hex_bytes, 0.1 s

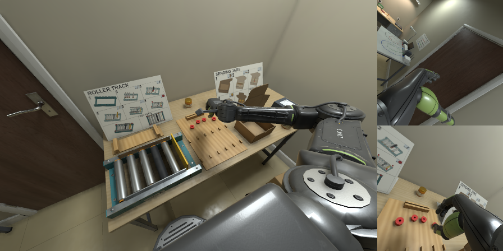R 112 457 521, -6 94 35, -5 -35 93, 25, tips 15 27 125, 24 66 125, 6 67 126, -10 40 66, -21 39 60. L -464 5 97, -30 -3 95, 95 2 30, 96, tips 15 12 123, 21 -106 124, 4 -106 125, -13 -107 122, -28 -104 102. Base. Head -26 47. Camera 627, 0 73 68, 100 0 0

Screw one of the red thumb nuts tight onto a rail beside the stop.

7BB82C8768637F17DFB818007E58008008167F680081A8008008008008008008008007FC7F9800800800000800800800800800800800800800800800800800800800800800800800800
